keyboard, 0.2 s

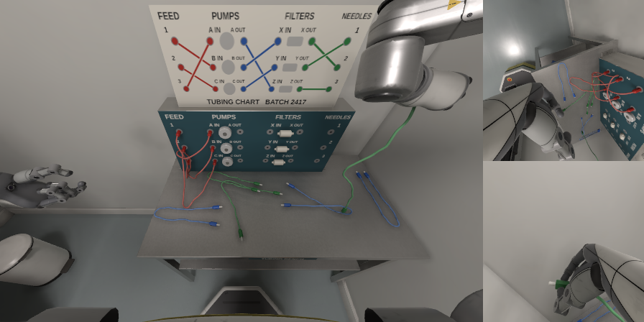R 427 156 394, 48 39 79, 86 1 -52, 3, tips 17 36 122, 19 63 124, 7 49 68, -11 47 60. L -419 327 253, 95 -1 31, -1 -100 0, 17, tips 16 -27 123, 18 -74 124, 7 -47 80, -11 -43 71. Base. Head 0 46. Camera 687, 0 72 69, 100 0 0

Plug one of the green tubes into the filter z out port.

R> a3 r2 s8 e1 x3
